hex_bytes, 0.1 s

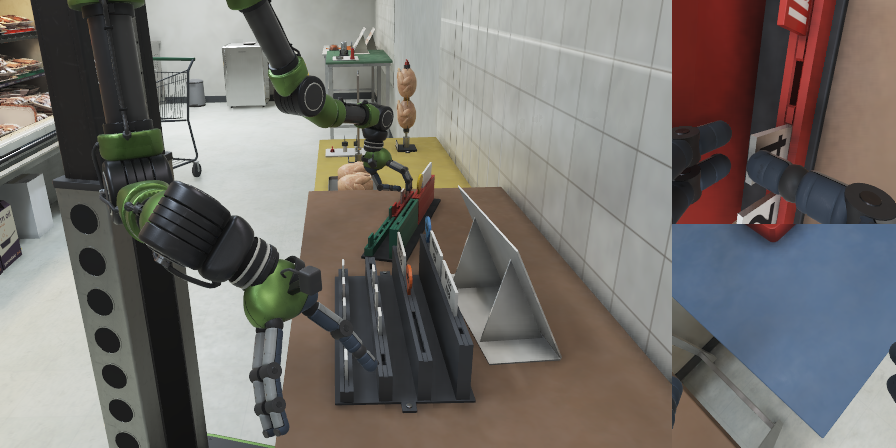R -23 408 538, 42 81 -41, -69 0 -72, 126, tips 0 -75 146, 12 74 147, -12 74 147. L 170 568 1693, 50 82 -26, -80 56 22, 12, tips 0 -12 133, 12 -41 147, -12 -41 146. Base. Camera 622, -1 37 93, 100 2 0

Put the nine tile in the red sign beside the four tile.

8008008008008008000008008008008008008008008008008B27B77917FE7F77F3E7C800800800800800800800800800800800800
